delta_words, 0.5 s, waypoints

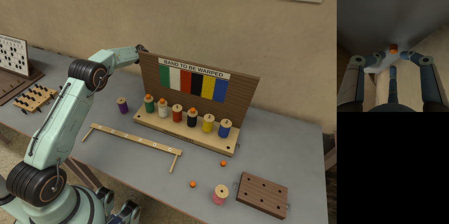R -18 708 825, 62 78 -9, 51 -31 80, 37, tips 0 -27 146, 23 14 146, -23 14 147. Base. Camera 753, -3 75 66, 100 4 0

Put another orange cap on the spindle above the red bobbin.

R right 8 down 20t500500500i500500501m500499500 B500500500
